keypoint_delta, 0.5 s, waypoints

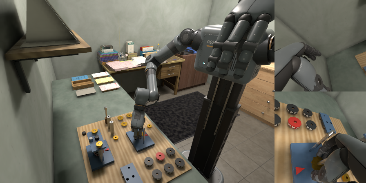R 23 612 625, 3 100 8, -27 9 -96, 35, tips 18 20 123, 26 71 125, 6 71 125, -14 43 56. L 192 88 296, 0 100 0, 76 0 65, 96, tips 17 13 122, 29 -106 123, 6 -107 125, -18 -107 121. Base. Camera 674, 1 48 88, 100 -1 0

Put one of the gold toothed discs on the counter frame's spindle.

R500511499495502487503499516t500514497i499493499m500493498r500499500 L500500500 B500500500
